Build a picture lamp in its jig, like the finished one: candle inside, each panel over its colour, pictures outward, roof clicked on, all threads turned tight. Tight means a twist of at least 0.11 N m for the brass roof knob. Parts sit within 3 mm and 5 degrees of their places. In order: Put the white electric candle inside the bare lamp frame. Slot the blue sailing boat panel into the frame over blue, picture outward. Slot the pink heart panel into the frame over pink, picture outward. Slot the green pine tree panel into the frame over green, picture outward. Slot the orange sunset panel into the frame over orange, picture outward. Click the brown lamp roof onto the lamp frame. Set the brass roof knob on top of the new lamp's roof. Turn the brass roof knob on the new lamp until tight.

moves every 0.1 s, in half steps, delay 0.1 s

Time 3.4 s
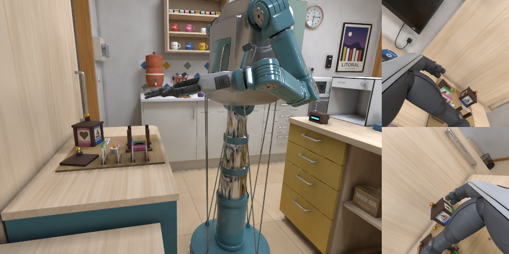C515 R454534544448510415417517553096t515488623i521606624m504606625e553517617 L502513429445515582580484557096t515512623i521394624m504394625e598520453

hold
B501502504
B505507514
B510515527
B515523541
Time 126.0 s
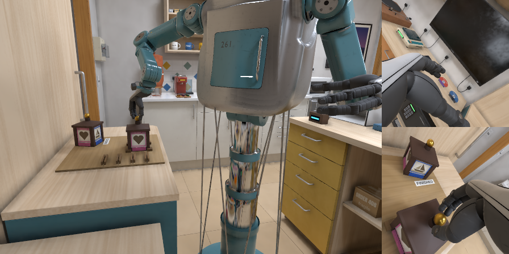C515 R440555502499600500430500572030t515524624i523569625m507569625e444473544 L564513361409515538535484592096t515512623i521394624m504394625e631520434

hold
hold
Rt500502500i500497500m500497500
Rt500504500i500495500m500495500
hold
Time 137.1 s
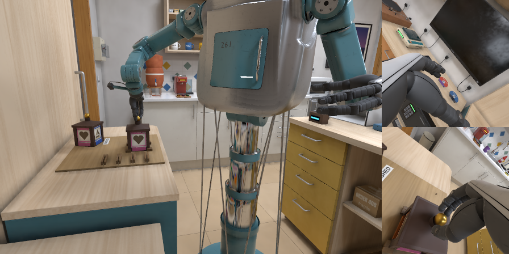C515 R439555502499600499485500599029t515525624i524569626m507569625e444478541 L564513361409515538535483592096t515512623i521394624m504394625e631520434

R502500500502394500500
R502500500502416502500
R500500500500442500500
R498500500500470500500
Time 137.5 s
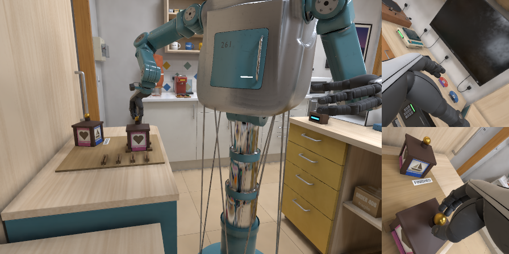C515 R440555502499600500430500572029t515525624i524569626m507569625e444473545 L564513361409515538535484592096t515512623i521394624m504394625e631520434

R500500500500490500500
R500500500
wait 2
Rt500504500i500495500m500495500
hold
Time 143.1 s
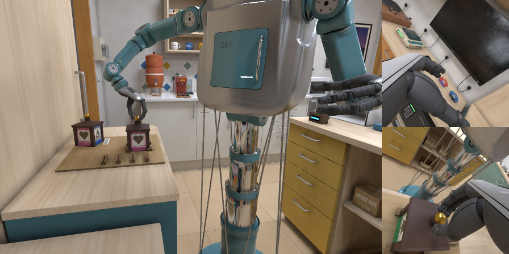C515 R439555502499600500596500474023t515528624i524566625m507566625e445463550 L564513361409515538535483592096t515512623i521394624m504394625e631520434

Rt500503500i500499500m500495500
Rm499500500
Rt500503501i500501500
Rt501509497i499492498m499494497
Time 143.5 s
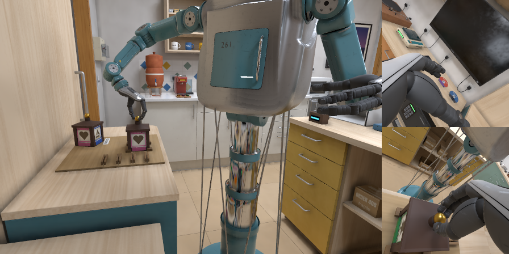C515 R439555502500600500596500474019t515531624i524565626m506565625e445463550 L564513361409515538535483592096t515512623i521394624m504394625e631520434

Rt502522492i498486496m499487495
Rt503524490i497484495m500485495
R500502500t502518493i498488496m500490496
R500506500m500490496
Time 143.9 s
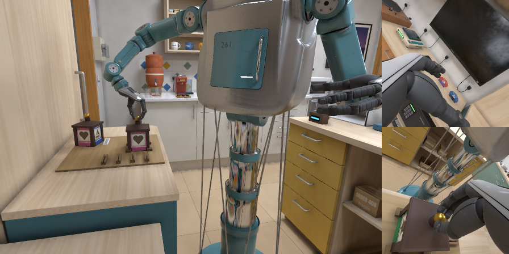C515 R439555502500600500596500474014t515533624i524563625m506562625e445463550 L564513361409515538535483592096t515512623i521394624m504394625e631520434

R500510500500504500500t502519493i498488496m499489496
R498510500500514500500t502521492i498488496
R500510500500532500500t503524491i497487496m500488495
R500510500500556500500t503523491
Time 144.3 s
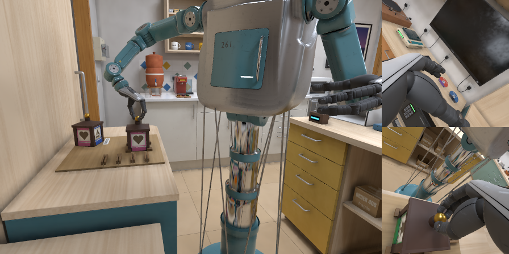C515 R439555502500600500593500463014t514532623i524562625m506562625e445460550 L564513361409515538535484592096t515512623i521394624m504394625e631520434

R500510500498572500500t504522492
R498510498498578500500t506521493i498490497m499489496
R496510500500566500500t510520493i498492497
R496510502502538500500t511518494m499491496
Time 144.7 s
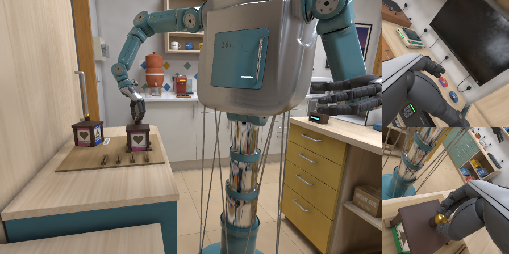C515 R439555502500600499565500424014t508532623i524560625m507562625e444448549 L564513361409515538535484592096t515512623i521394624m504394625e631520434

Rt512516495i498493498m499492497
Rt513516496i498494498
Rt514516496m499491497
R496508500t511513497i498494499m499493498
Rt504505499i499498499m500497499
R496506500t498500500i500500499m501500500
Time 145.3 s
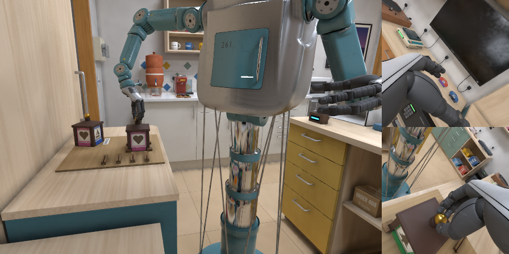C515 R439555502500600500561500421015t510532623i525561625m506563625e444447549 L564513361409515538535484592096t515512623i521394624m504394625e631520434

Rt498499500i500501500m501501500
R498502500t499498500i500501500m500502500
R498488500t500498499i500502500m500502499
R500472502t501495500i499505500m500505500
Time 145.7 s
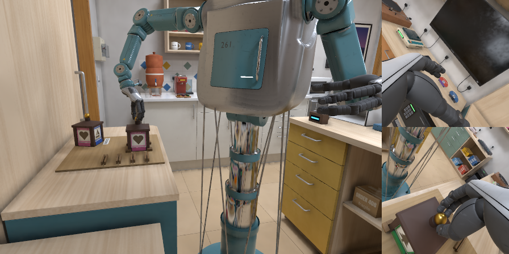C515 R439555502500600500560500420019t508530623i525563625m507565625e444447549 L564513361409515538535483592096t515512623i521394624m504394625e631520434

R505462507t504489501i500512500m500510500
R510462515498500500500t505485501i499516500m500515500
R515468528489500493500t505484501i499516500m500515500
R520478539480500484500
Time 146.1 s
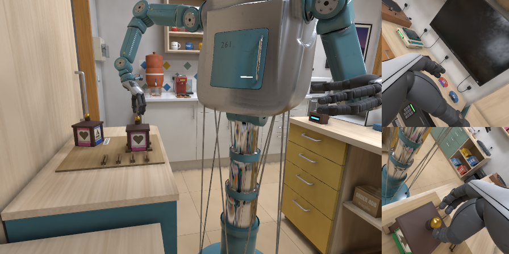C515 R441547505501600497560497420048t513516624i524579625m507580625e445437549 L564513361409515538535483592096t515512623i521394624m504394625e631520434

R530480558471500474500
R541476577463498470500t501497500
R547474586459500469500
R548474588457500469500
